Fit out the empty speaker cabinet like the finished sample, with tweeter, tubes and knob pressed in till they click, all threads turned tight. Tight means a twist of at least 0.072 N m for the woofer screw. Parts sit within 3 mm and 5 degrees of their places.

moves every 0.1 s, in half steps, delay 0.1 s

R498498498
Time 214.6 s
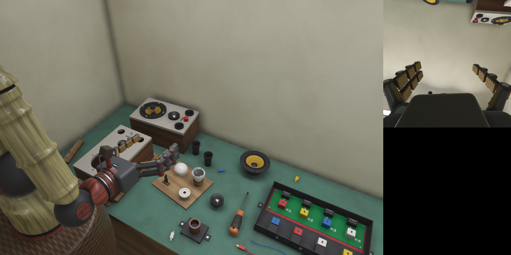C540 R480642397557507582418516556132e398546369

B499497500
B496490500
B492481500
B489471500
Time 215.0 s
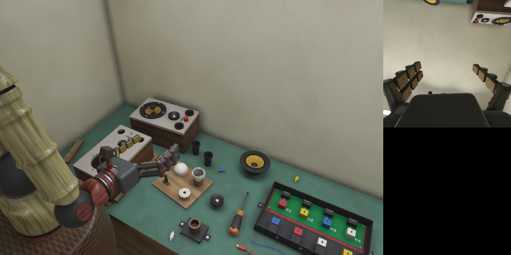C540 R480642395557507582419516556132e399546367

B486463500
B483457500
B482454500
B481453500
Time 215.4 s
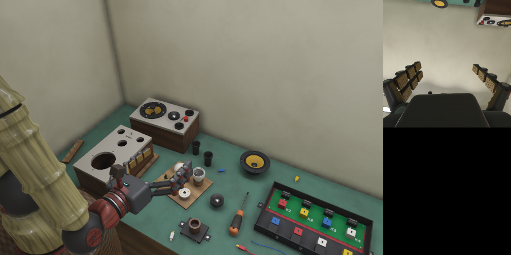C540 R490642380557507582419515556132e407546354

B482454500
B483457500
B485462500
B488469500
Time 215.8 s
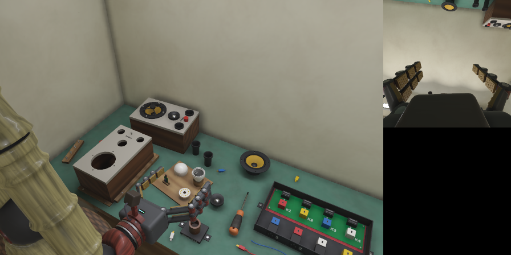C540 R502642361557507582418515556132e420546334

B492478500
B496488500
R496496506
hold
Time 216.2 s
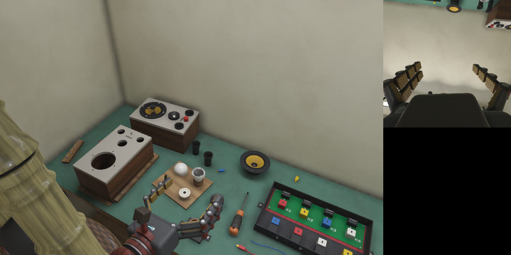C540 R505642356557507582418515556132e423546329

hold
hold
hold
hold
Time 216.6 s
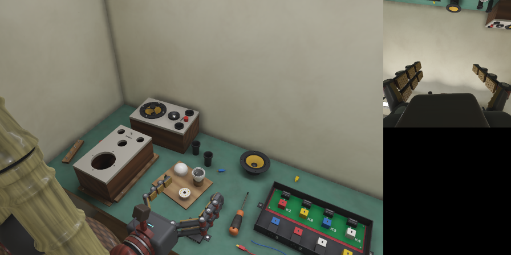C540 R505642357557507582418516556132e423546328

hold
hold
R523498483
R549498470498498500500
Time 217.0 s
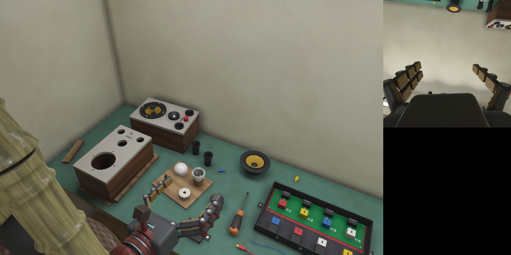C540 R506642356557507582419516556132e425546327

R577502475492484498500
R596506498482466495500
R616514539472448491500
R625520580464438488500
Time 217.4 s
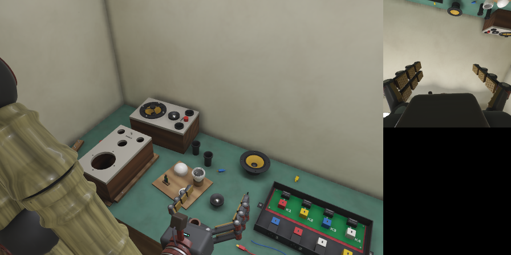C540 R526644355538515591409524534132e444549320

R601526625463434484500
R565526653461436482500
R539528664463436478500
R529528655463436474500
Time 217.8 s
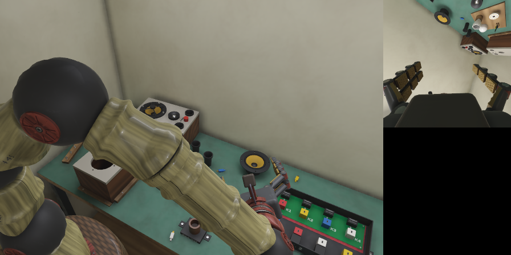C540 R543650384495539592409536479132e467555328

R530532643465436472500
R532534634467438469500
R532538628467438467500
R531540621470438465500
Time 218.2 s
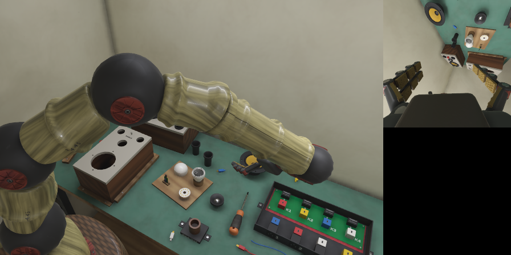C540 R550659412466563570438541433132e483563345

R529542617472438463500
R529546611474438461500
R531548606474438459500
R532554598476438457500
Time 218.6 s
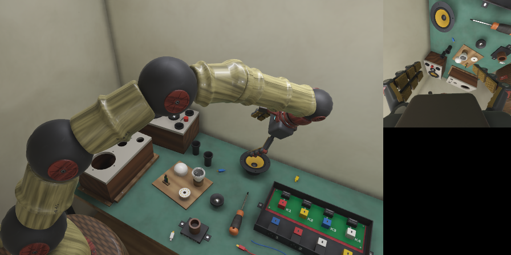C540 R557669435461584537487534407132e494576367

R526564581480438455500
R523572567482438455500
R524580553484440453500
R526586547486442453500
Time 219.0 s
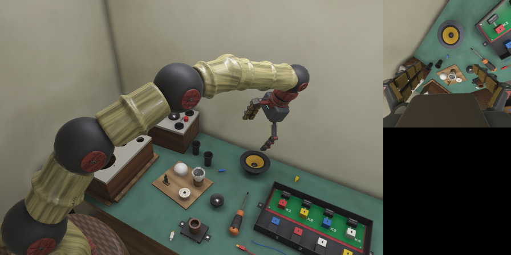C540 R563683449475596512532520407132e495586381

R522594537488448457500
R519596529492460466500
R511592519497478480500
R506580510
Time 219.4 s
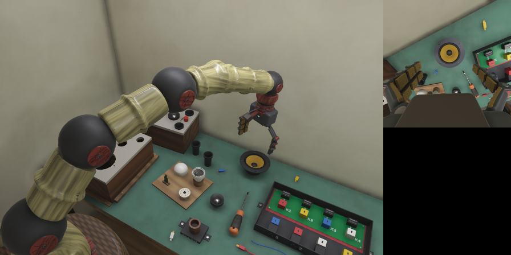C540 R568703456498600500563501422132e492595392

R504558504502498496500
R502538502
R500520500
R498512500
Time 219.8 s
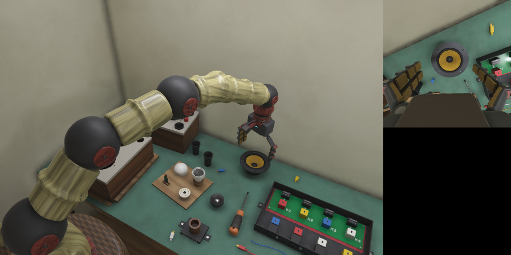C540 R569715458500600500565500424132e494603395

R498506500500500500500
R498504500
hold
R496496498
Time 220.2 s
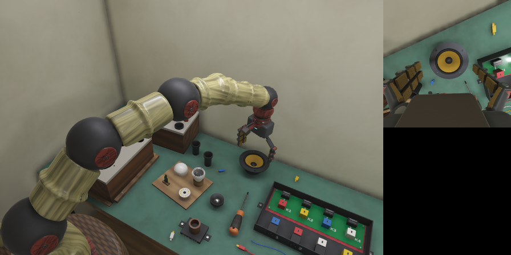C540 R569717458500600500565500424132e494604396

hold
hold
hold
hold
